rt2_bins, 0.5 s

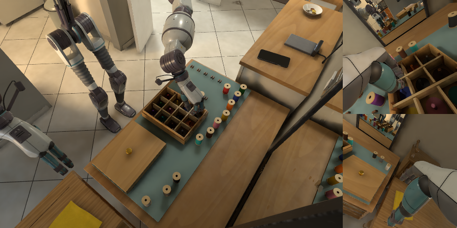R 570 -525 255, 1 0 -100, 100 0 1, 114, tips 22 -9 153, 30 125 155, 6 126 154. L 764 -3 52, 8 -3 -100, -100 2 -8, 2, tips 22 -47 154, 30 -69 155, 6 -69 154. Camera 1025 -485 899, -32 41 -85, 79 61 -1

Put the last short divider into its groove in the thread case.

0 194 173 128 128 128 139 93 128 142 128 128 114 128 128 114 128 128 128 133 128 128 128 231 128 133 128 128 123 128 128 124 128
